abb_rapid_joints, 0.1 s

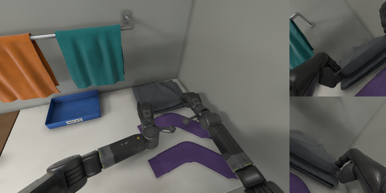R joints 12 28 -13 85 31 -11 -1, 594 -290 863, 66 11 -74, 73 12 67, 2, tips 16 35 124, 22 53 126, 7 52 127, -13 48 122, -27 49 110. L joints 39 2 -76 76 -43 -70 91, 547 -71 865, 68 2 -74, -74 -2 -68, 3, tips 16 -33 124, 21 -52 126, 3 -50 126, -12 -48 122, -28 -88 110. Torso joints 353. Base. Head -6 45. Camera 76 -11 1447, 70 -7 -71, -10 -99 0
T_ROB_R: MoveAbsJ [12.0,28.1,-13.0,84.7,30.9,-11.3,-1.4], vmax, fine, tool0;
T_ROB_R: g_MoveTo 2.2;
T_ROB_R: Set_thumb [16.0,35.4,124.0];
T_ROB_R: Set_index [22.4,52.7,126.3];
T_ROB_R: Set_middle [7.2,52.4,127.4];
T_ROB_R: Set_ring [-12.8,47.5,122.1];
T_ROB_R: Set_little [-27.2,49.1,109.5];
T_ROB_L: MoveAbsJ [38.7,2.1,-76.3,75.6,-43.1,-70.3,91.4], vmax, fine, tool0;
T_ROB_L: g_MoveTo 3.1;
T_ROB_L: Set_thumb [15.8,-32.7,124.2];
T_ROB_L: Set_index [21.5,-51.6,126.0];
T_ROB_L: Set_middle [3.0,-50.1,126.0];
T_ROB_L: Set_ring [-12.4,-47.9,121.8];
T_ROB_L: Set_little [-27.5,-87.6,109.7];
Set_torso [352.9];
Set_base [0.0,0.0,0.0];
Set_head [-5.9,44.9];

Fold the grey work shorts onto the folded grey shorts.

T_ROB_R: MoveAbsJ [12.2,28.3,-13.4,83.9,31.2,-10.8,-1.5], vmax, fine, tool0;
T_ROB_R: g_MoveTo 0.0;
T_ROB_R: Set_thumb [19.0,66.4,110.0];
T_ROB_R: Set_index [19.4,33.7,118.3];
T_ROB_R: Set_middle [5.2,40.4,120.4];
T_ROB_R: Set_ring [-12.8,49.5,122.1];
T_ROB_R: Set_little [-28.1,51.1,109.5];
T_ROB_L: MoveAbsJ [38.5,2.2,-76.4,75.1,-43.1,-69.9,91.7], vmax, fine, tool0;
T_ROB_L: g_MoveTo 0.0;
T_ROB_L: Set_thumb [18.8,-64.7,110.2];
T_ROB_L: Set_index [18.5,-31.6,117.0];
T_ROB_L: Set_middle [5.0,-42.1,121.0];
T_ROB_L: Set_ring [-12.4,-49.9,121.8];
T_ROB_L: Set_little [-27.1,-88.8,109.7];
Set_base [-0.1,0.0,0.0];
